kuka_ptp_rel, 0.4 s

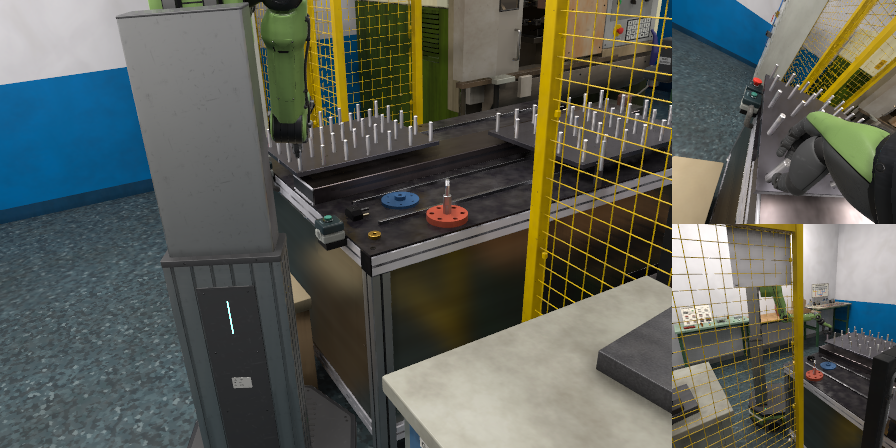R joints 10 -5 84 -54 -5, 553 -101 155, 4 4 -100, 100 8 5, 24, tips 15 27 124, 23 66 125, 6 66 125, -10 40 66. Torso joints 943. Base. Camera -1259 -327 747, 90 6 -43, 3 -100 -7

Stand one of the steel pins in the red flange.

PTP_REL {A1 0.11, A2 0.08, A3 -0.36, A4 0.19, A5 0.07}
GRIP(16.7)
SET_thumb({thumb_x -0.1, thumb_y 4.2, thumb_z 0.0})
SET_index({index_x 0.0, index_y -3.7, index_z 0.0})
SET_middle({middle_x 0.0, middle_y -4.7, middle_z -0.1})
